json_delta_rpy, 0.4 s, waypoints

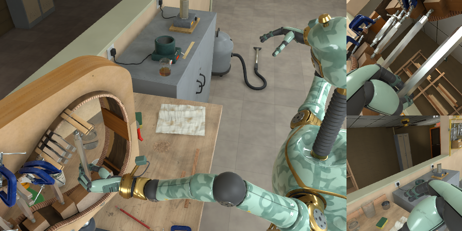R 251 -327 1424, 73 38 -56, 49 -87 5, 81, tips 13 -10 103, 18 89 104, 3 90 105. L 649 217 1274, 87 -48 7, -48 -87 3, 0, tips 13 -39 101, 18 -45 104, 3 -40 102. Camera 246 673 1921, 24 -73 -64, -95 -32 0

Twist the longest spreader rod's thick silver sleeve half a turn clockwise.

{"right": {"position": {"x": -1.8, "y": 1.5, "z": 0.5}, "rotation": {"roll": -0.2, "pitch": 0.0, "yaw": -0.1}}, "left": {"position": {"x": -6.3, "y": 5.1, "z": 1.4}, "rotation": {"roll": 0.9, "pitch": -1.6, "yaw": -18.5}, "thumb": {"thumb_x": 3.7, "thumb_y": -22.2, "thumb_z": -12.7}, "index": {"index_x": -2.0, "index_y": 20.0, "index_z": -11.0}, "middle": {"middle_x": 0.6, "middle_y": 4.6, "middle_z": -2.6}}}
